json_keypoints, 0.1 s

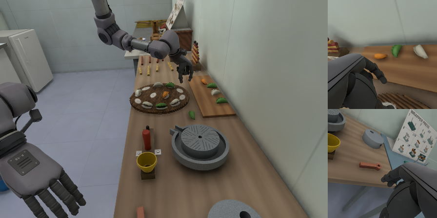R 342 -291 108, 0 0 -100, 100 0 0, 96, tips 15 -12 123, 26 105 124, 5 106 125, -16 106 122, -40 102 103. L 339 441 85, 8 -18 -98, -26 -95 15, 27, tips 15 -18 124, 23 -75 125, 5 -43 74, -11 -40 66, -27 -37 59. Base. Camera 677 -385 483, -42 73 -54, 88 47 -4
{"right": {"points": [342.1, -291.4, 227.7, 284.1, -291.4, 107.7, 400.1, -291.4, 107.8], "thumb": [15.0, -12.0, 123.1], "index": [25.9, 105.4, 124.4], "middle": [5.0, 106.3, 125.3], "ring": [-16.1, 106.2, 121.7], "little": [-39.7, 102.0, 103.2]}, "left": {"points": [329.0, 462.4, 202.5, 332.7, 419.0, 88.3, 344.9, 463.5, 81.3], "thumb": [14.9, -17.6, 124.2], "index": [23.0, -75.3, 125.5], "middle": [5.0, -43.3, 73.8], "ring": [-11.3, -40.0, 65.7], "little": [-27.0, -37.4, 59.2]}, "base": [0.0, 0.0, 0.000]}

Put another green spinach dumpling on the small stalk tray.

{"right": {"points": [342.3, -291.4, 227.8, 284.3, -291.5, 107.8, 400.3, -291.4, 107.8]}, "left": {"points": [346.1, 489.8, 201.2, 368.1, 447.3, 88.7, 370.1, 493.1, 81.4], "thumb": [15.1, -18.0, 124.1], "index": [22.9, -75.4, 125.5], "middle": [5.0, -43.3, 73.4], "ring": [-11.5, -39.9, 65.2], "little": [-27.2, -37.1, 59.2]}}
